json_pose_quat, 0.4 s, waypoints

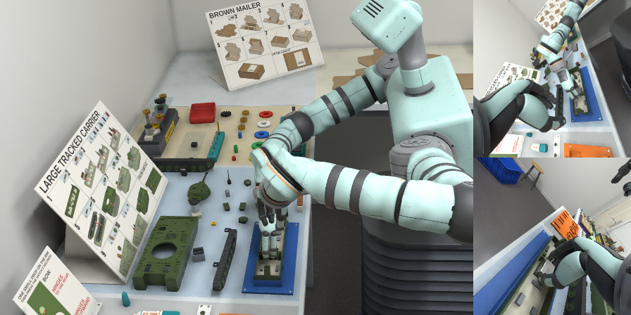R 418 228 37, 3 1 -100, 1 100 1, 25, tips 13 20 105, 18 57 105, 3 57 106. L 394 349 204, 0 0 -100, -53 85 0, 26, tips 13 -20 104, 18 -59 105, 4 -58 105. Base. Camera 273 1260 919, 17 -84 -52, -99 -14 -9
{"right": {"position": [0.418, 0.228, 0.037], "rotation": [0.013, 0.003, 1.000, 0.007], "gripper": 0.025, "thumb": [0.013, 0.020, 0.105], "index": [0.018, 0.057, 0.105], "middle": [0.003, 0.057, 0.106]}, "left": {"position": [0.394, 0.349, 0.204], "rotation": [0.000, -0.274, 0.962, -0.001], "gripper": 0.026, "thumb": [0.013, -0.020, 0.104], "index": [0.018, -0.059, 0.105], "middle": [0.004, -0.058, 0.105]}, "base": [0.000, 0.000, 0.000]}

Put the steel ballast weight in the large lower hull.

{"right": {"gripper": 0.033, "thumb": [0.013, 0.015, 0.105], "index": [0.018, 0.061, 0.106], "middle": [0.003, 0.061, 0.106]}, "left": {"rotation": [0.001, -0.274, 0.962, -0.001], "thumb": [0.013, -0.020, 0.105], "index": [0.018, -0.059, 0.106], "middle": [0.004, -0.059, 0.105]}}
